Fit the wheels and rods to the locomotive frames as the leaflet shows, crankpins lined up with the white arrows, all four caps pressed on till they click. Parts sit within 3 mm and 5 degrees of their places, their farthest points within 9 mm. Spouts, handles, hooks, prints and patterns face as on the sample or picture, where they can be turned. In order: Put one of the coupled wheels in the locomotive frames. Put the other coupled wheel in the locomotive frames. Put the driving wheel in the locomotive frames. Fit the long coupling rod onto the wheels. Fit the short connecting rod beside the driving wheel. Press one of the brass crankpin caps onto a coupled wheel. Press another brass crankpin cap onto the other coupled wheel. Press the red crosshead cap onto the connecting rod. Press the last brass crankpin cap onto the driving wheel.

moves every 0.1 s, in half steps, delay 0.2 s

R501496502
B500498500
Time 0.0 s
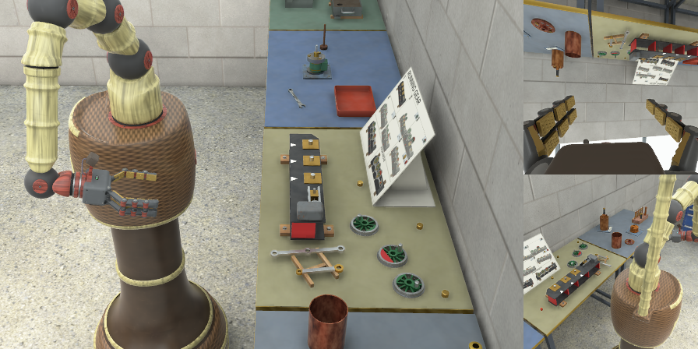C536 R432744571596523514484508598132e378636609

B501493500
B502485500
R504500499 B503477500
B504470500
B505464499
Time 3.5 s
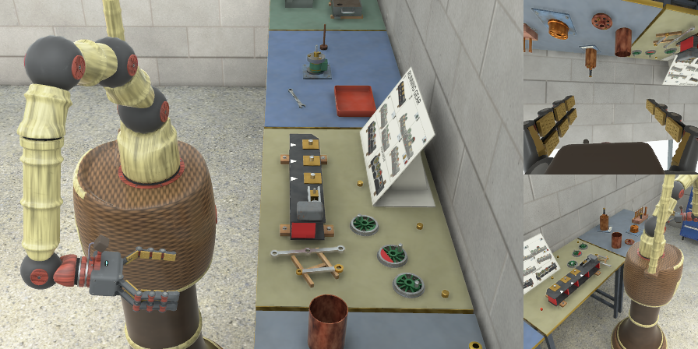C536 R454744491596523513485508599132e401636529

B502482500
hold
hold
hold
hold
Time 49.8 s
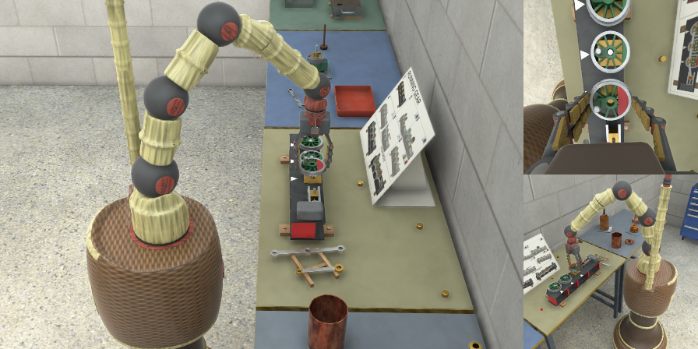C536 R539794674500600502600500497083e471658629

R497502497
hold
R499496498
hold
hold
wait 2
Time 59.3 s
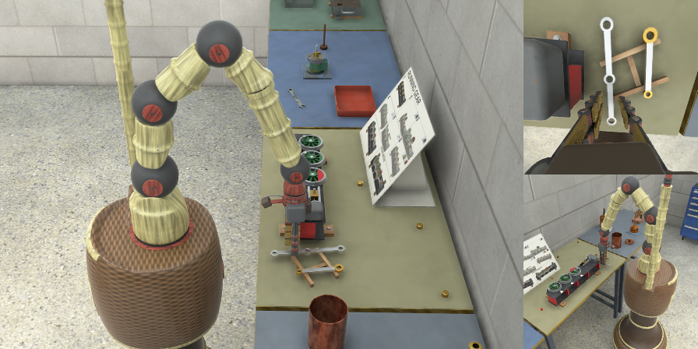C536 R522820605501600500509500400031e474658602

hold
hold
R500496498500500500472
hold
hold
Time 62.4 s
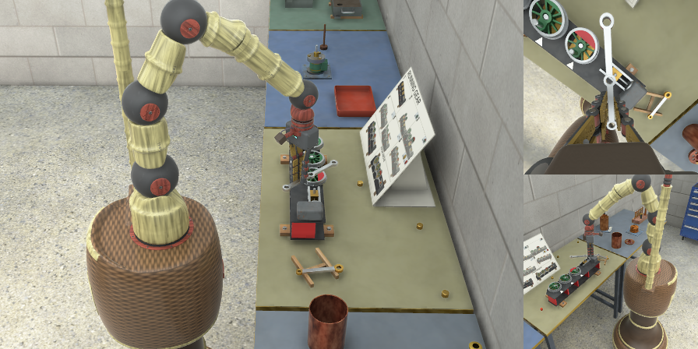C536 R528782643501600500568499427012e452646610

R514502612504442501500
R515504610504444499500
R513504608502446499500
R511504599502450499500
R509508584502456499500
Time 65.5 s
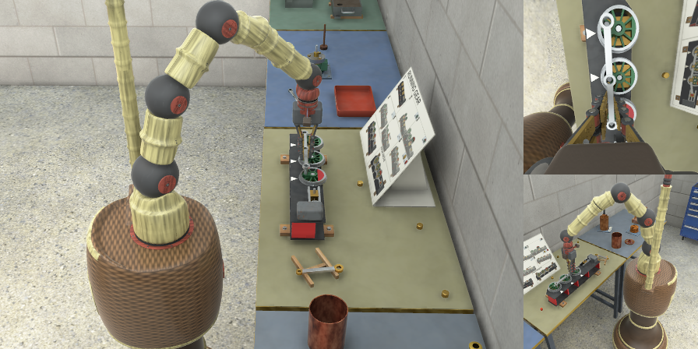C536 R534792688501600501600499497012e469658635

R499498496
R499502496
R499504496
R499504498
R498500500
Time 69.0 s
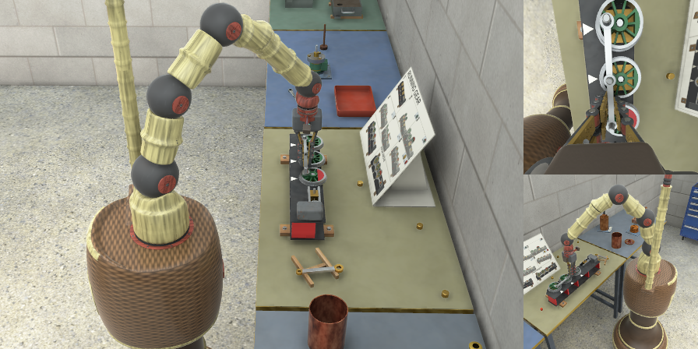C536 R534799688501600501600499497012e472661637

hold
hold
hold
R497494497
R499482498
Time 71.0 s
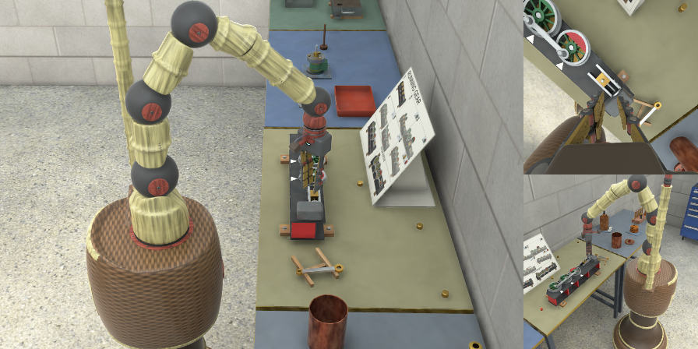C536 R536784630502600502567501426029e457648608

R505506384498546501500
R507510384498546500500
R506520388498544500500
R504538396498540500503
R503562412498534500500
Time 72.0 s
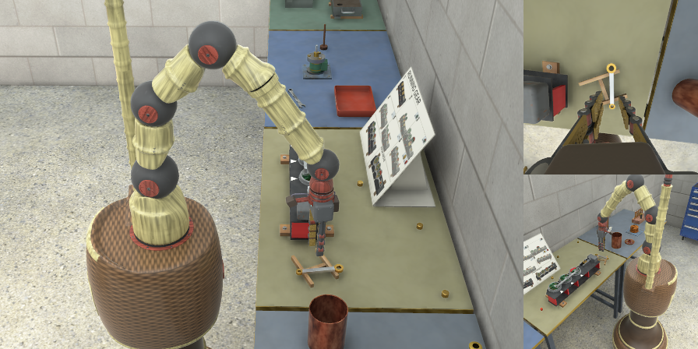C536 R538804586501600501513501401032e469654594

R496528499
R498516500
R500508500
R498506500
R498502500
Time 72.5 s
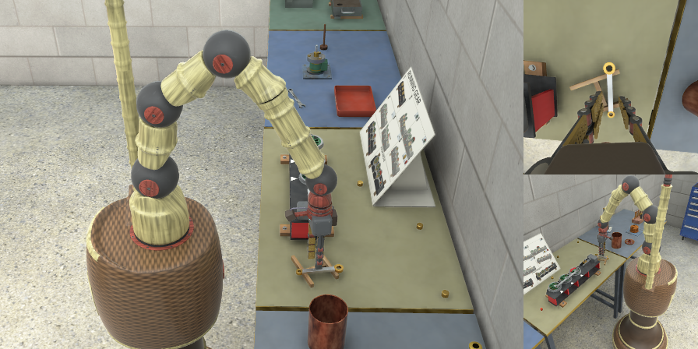C536 R538815586501600500512500401032e478660593

R498500500
hold
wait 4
R498498501
hold
hold
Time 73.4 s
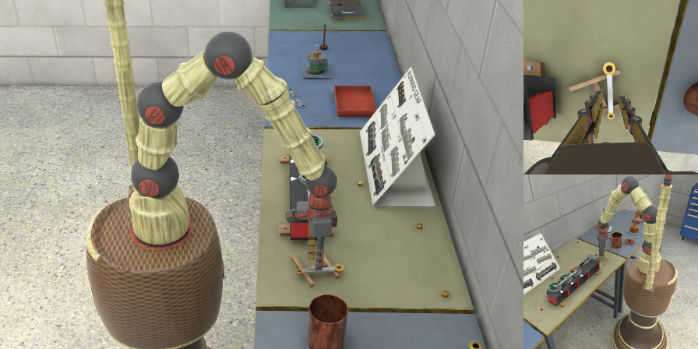C536 R538815586502600500512500401032e478660593

R498498500500500500497
R498506500
R500514500502502500496
R500526502
R500530500
R498524500
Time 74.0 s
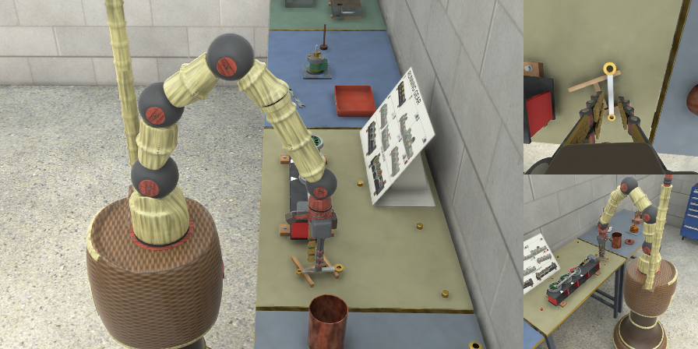C536 R538818586501600501512501401028e479661593

R498514500
hold
R496500501
hold
R498498500500500500471
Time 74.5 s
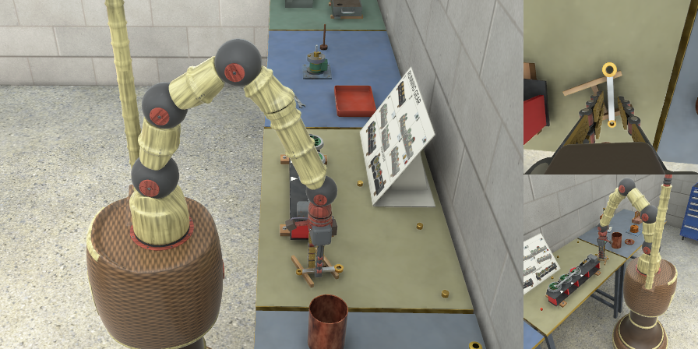C536 R538823586501600501511501401028e483664592

hold
hold
hold
hold
hold
hold
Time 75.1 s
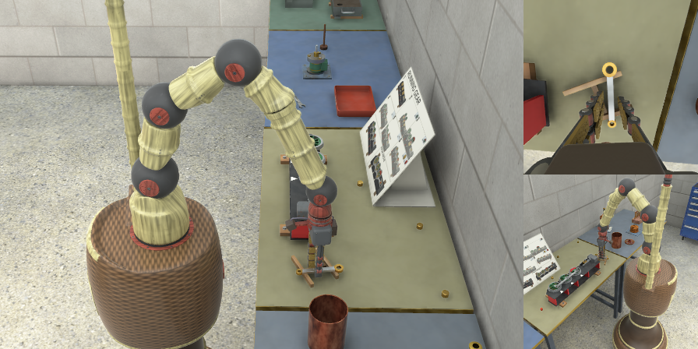C536 R538823586501600501511501401024e484665592

hold
hold
hold
hold
hold
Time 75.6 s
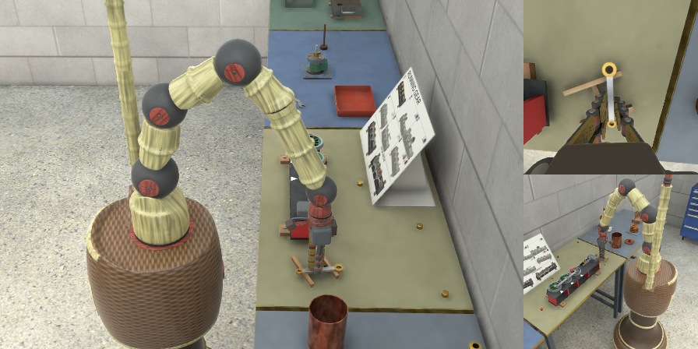C536 R538823586501600501511501401012e484665592

R498482500
R498464500
R500432500
R498408500
R501390506500494500500
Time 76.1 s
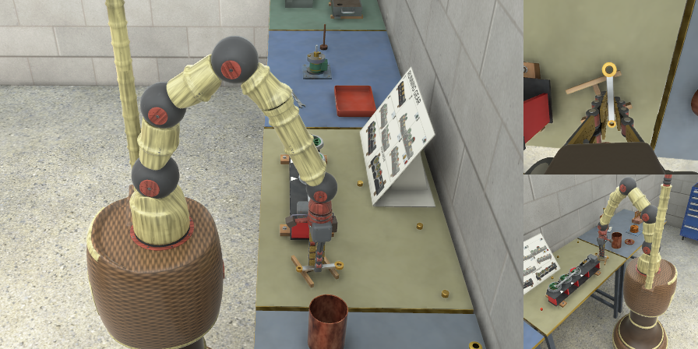C536 R538817586501600501511501401012e479661593

R500388518500486500500
R498398543500472500500
R499412566500458500500
R496436585500444502500
R497458598500436502500
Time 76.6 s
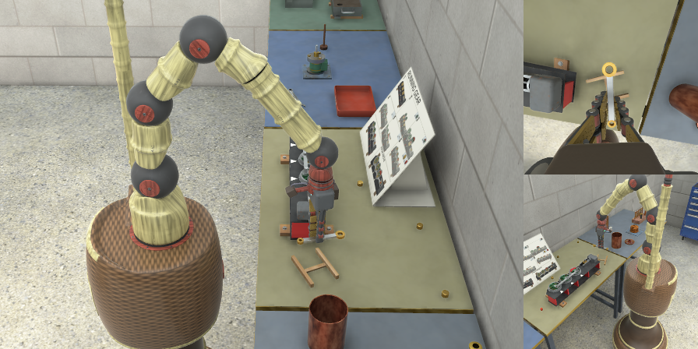C536 R538791594502600501529500404012e461650597

R496478604502434500500
R495488606502434500500
R492492603502432500500
R492494603502432500500
R494494603504432501500
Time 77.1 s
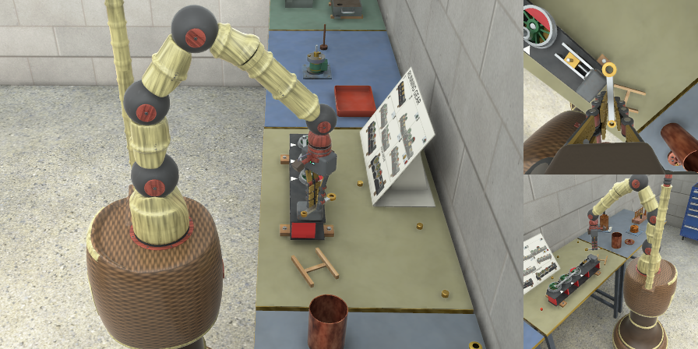C536 R538786617501600500572500430012e458649604

R496494604504432501500
R496494602502432500500
R495496599502434500500
R493500591502440500500
R494504577504450499500
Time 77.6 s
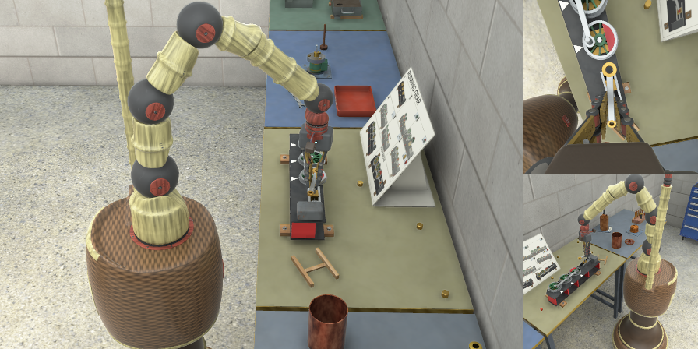C536 R537785646500600500599500488012e461651614

R495512554504464501500
R498514533502476500500
R499516514
R499512504
R499508498
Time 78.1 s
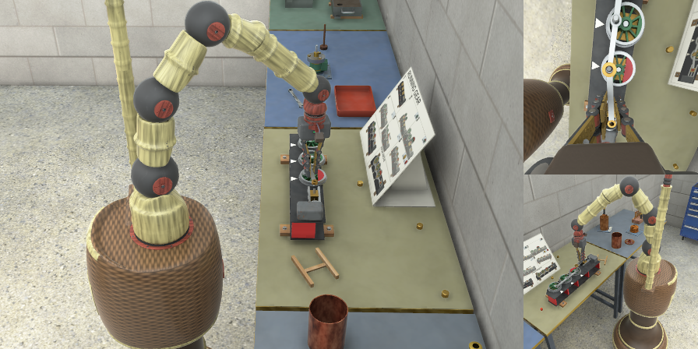C536 R537788659499600500599501517012e465653620

R497504497
hold
hold
R499498498
hold
hold
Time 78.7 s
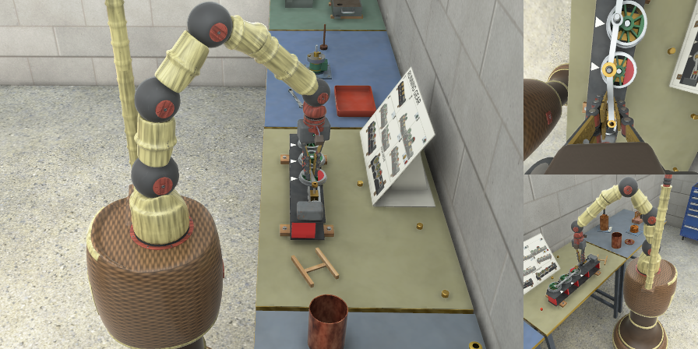C536 R536790659500600501599500517012e466654621

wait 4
R499494496
hold
hold
R497496497
hold
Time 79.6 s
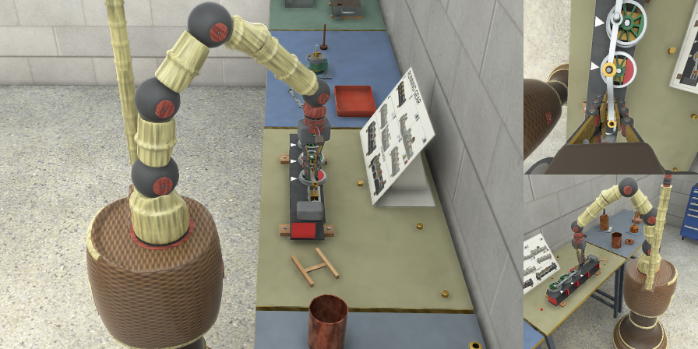C536 R537790659499600501599500517012e466654621

R497498497
R499504498502498499500
R499506498
R499506498
R497502497
R497502497
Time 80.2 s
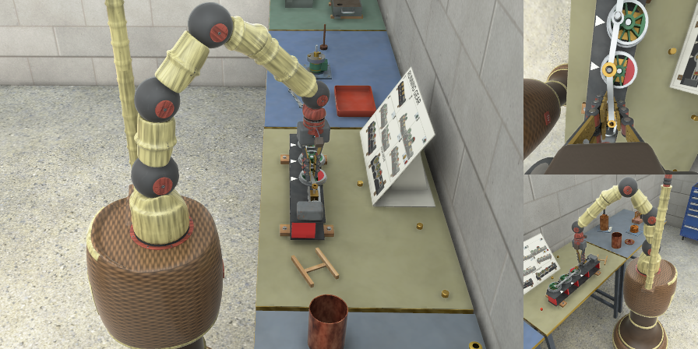C536 R537792659500600501598500518012e466654621

R499502498
hold
hold
R499498496
hold
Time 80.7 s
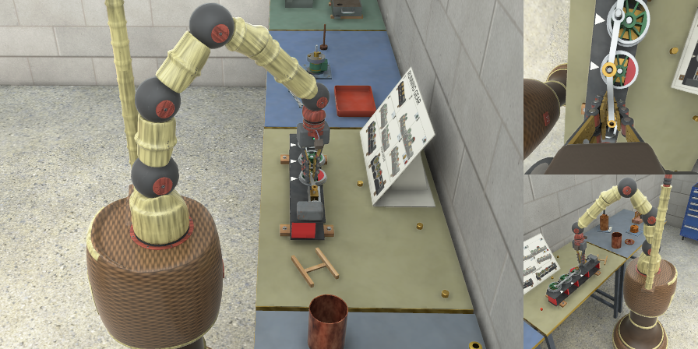C536 R536793658500600501598500518012e467655621

R497498497
R496498499
R498498500
R500498500
R500498498
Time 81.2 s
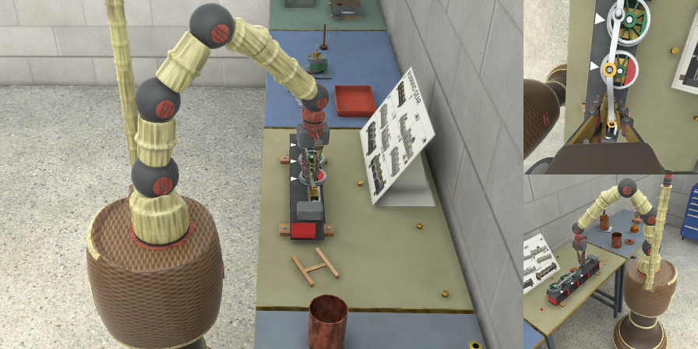C536 R536794658500600501598500518012e467655621

R499500498
R499504498
R499506498
R499508498
R499508498
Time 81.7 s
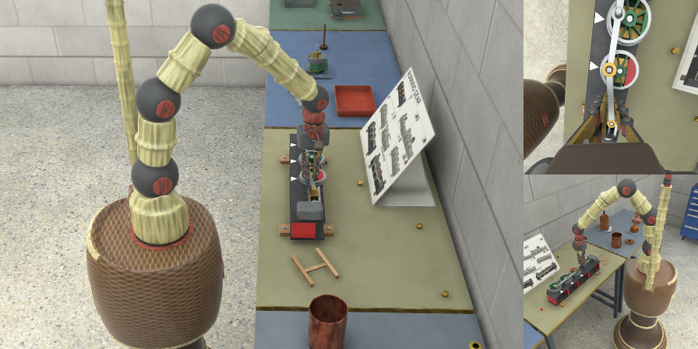C536 R536795658500600501598500518012e468655622

R499508498
R499504498
hold
hold
R499498498
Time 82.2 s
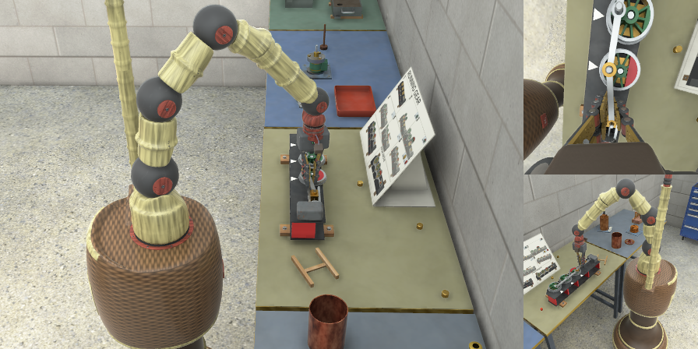C536 R536797658500600501598500518012e469656622

R499496498500500500510
hold
hold
hold
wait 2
R497494497
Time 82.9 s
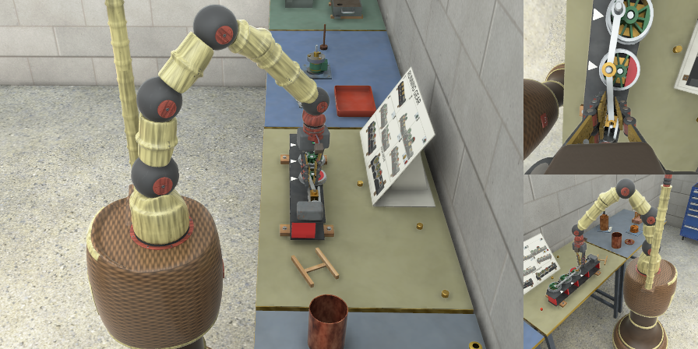C536 R537797658500600501598500518022e469656622

R497484497
R500468498
R515448495
R533438491500502500503
R563454484500506500500
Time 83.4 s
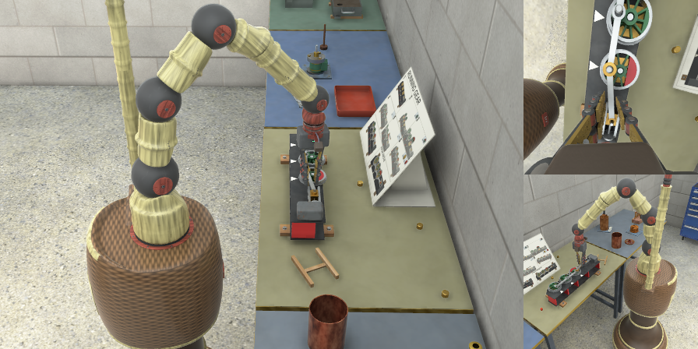C536 R537793658500600501598500518022e467654621

R589484480500508500504
R604510478500508500500
R606524476500506500506
R603530475500506498500
R600530477500506498500
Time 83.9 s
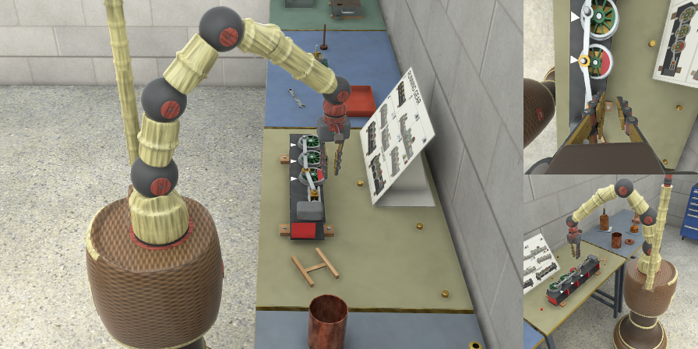C536 R556788654499600501599500513026e479660621

R600530477500508498500
R603532475500508498504
R603534475501506496500
R602534477499506496503
R602534477499508498500
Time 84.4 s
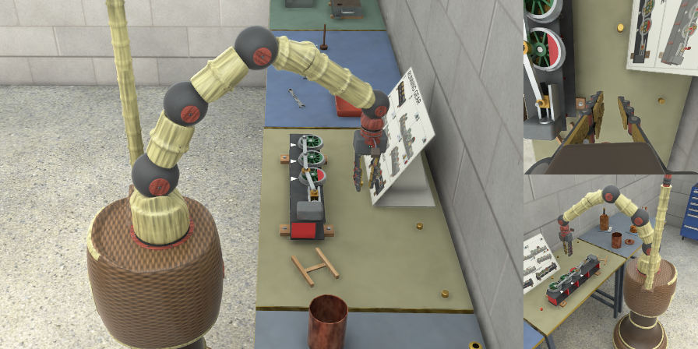C536 R583796648499600501600501507032e499674621

R602532477500508498500
R602534477501506496500
R598536476501506496503
R585540479500506498500
R572542484500506498500
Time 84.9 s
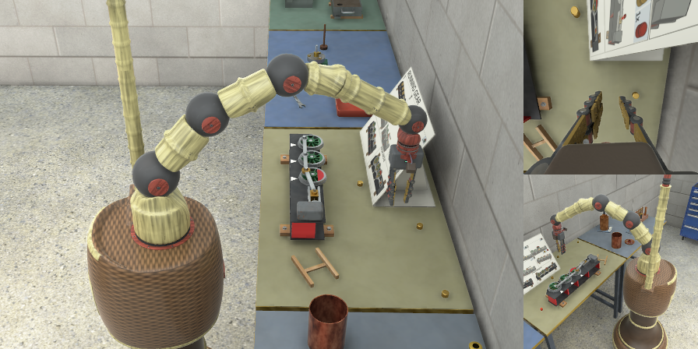C536 R607804643499600501600501501034e514690620

R546540490
R522534495
R505524497
R499516498
R499508498
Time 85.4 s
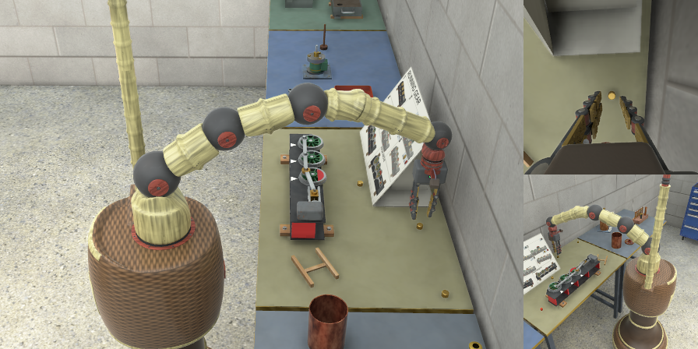C536 R623815639499600501600501498037e526709619

R499504498
hold
hold
R497496497
hold
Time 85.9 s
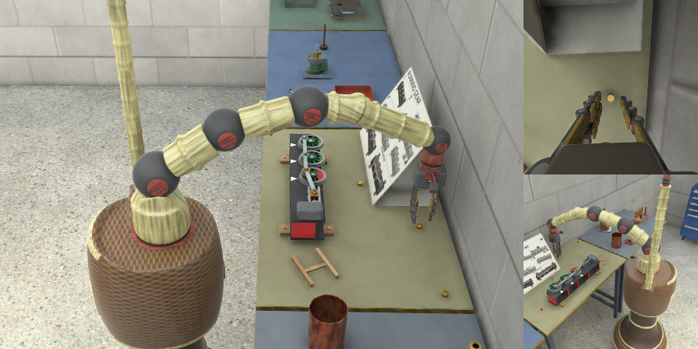C536 R623818639500600501600500498037e526710619

hold
hold
R499506498500502498497
R497514495
R497526495
R497528495
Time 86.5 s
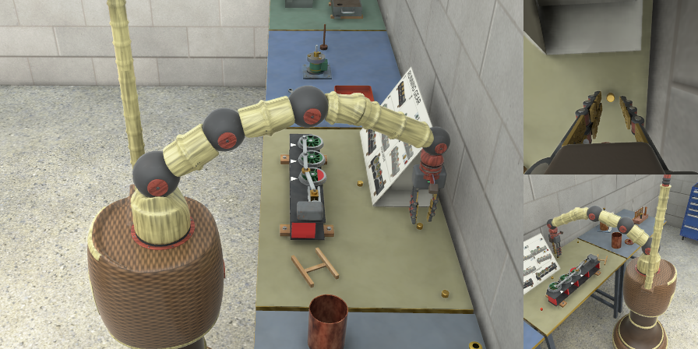C536 R623820639501600501600499497037e526710619

R497526495
R497516497
R497506497
hold
hold
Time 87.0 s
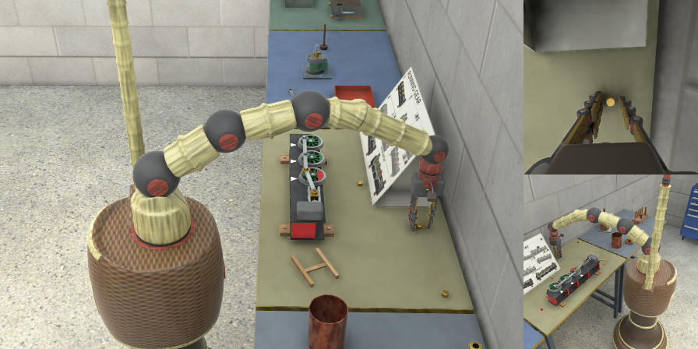C536 R623826639501600501600499497034e527713619

R499496498500500500473
hold
hold
hold
hold
hold
